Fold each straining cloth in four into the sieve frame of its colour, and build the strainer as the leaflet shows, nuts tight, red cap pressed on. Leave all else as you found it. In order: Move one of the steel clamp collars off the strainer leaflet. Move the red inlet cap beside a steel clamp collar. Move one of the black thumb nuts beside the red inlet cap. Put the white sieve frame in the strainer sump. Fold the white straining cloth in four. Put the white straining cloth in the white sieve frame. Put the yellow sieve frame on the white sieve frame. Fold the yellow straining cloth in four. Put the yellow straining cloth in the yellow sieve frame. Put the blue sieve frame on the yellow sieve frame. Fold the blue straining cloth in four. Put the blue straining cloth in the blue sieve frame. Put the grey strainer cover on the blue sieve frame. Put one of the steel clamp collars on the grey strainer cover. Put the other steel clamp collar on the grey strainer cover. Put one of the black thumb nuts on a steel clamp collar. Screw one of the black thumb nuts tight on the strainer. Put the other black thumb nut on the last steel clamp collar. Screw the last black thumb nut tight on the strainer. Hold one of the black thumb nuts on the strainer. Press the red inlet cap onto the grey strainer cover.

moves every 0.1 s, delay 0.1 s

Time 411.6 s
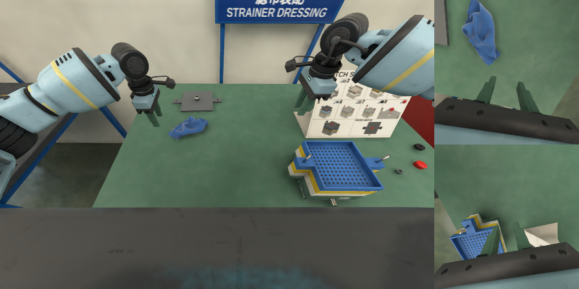C555 R573590348500600500500500600030e622544286 L445605351500600500500500400045e395557292 E500554

B523534500
B521532500
B519529500
B517525500
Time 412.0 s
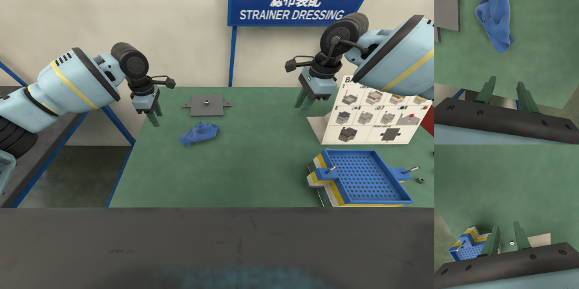C555 R573590348500600499501501600030e620544288 L445605350500600500500500400045e394557294 E500554

B514520500
B510515500
B506510500
hold
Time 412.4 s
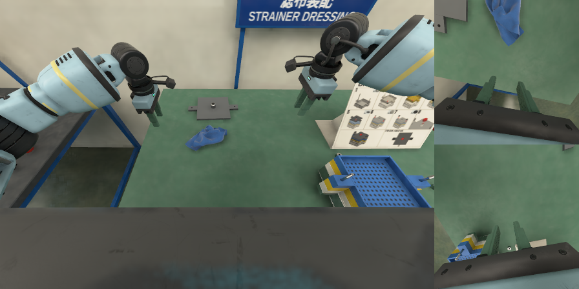C555 R573590348500600499501501600030e620544287 L445605350500600500500500400045e394557293 E500554

hold
hold
hold
hold
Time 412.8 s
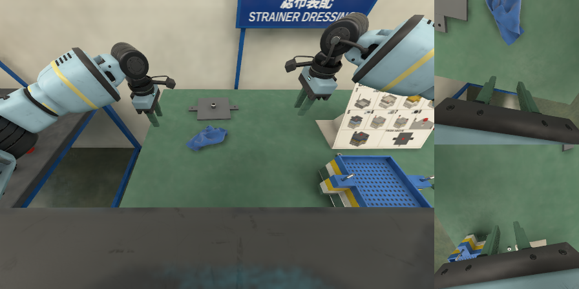C555 R573590348500600500501500600030e619544288 L445605351500600500500500400045e393557294 E500554

hold
hold
hold
R496503502500500501520 L503502499500500500495
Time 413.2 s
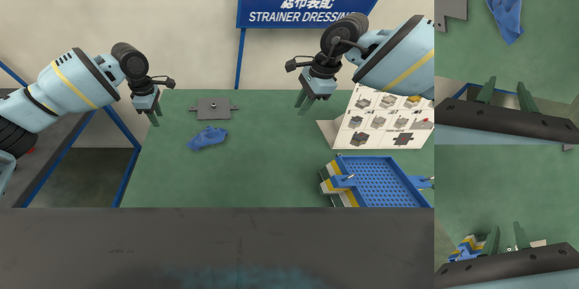C555 R573590348500600500501500600030e620544288 L445605351500600500500500400045e393557294 E500554

R490507504500500502500 L505505497
R484511506500500503500 L508508495
R479514508500500504500 L511509494
R475517510500500505500 L514511493
